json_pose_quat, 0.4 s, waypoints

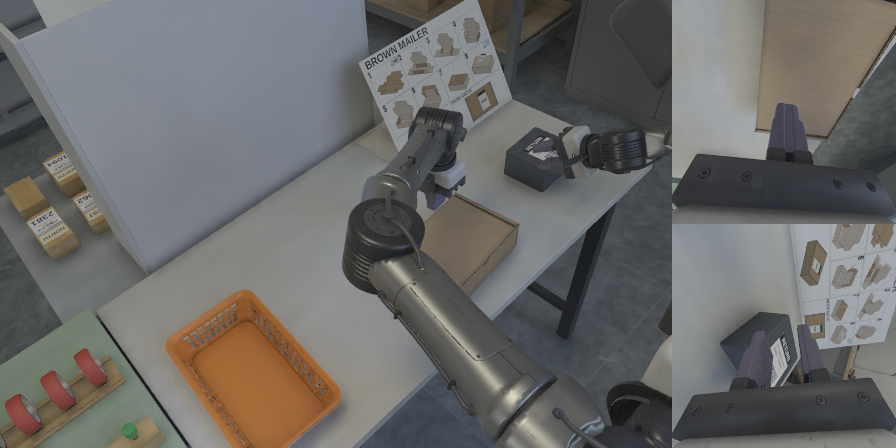R 553 -353 917, 85 13 -51, 51 3 86, 30. L 589 -67 952, 0 0 -100, -99 -17 0, 0. Base. Camera 16 497 1743, 60 -34 -72, -60 -79 -12
{"right": {"position": [0.553, -0.353, 0.917], "rotation": [0.311, 0.580, 0.648, 0.383], "gripper": 0.030}, "left": {"position": [0.589, -0.067, 0.952], "rotation": [0.002, -0.763, 0.646, 0.000], "gripper": 0.000}, "base": [0.000, 0.000, 0.000]}

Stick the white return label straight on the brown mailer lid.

{"right": {"position": [0.493, -0.447, 0.899], "rotation": [0.425, 0.524, 0.574, 0.463]}}
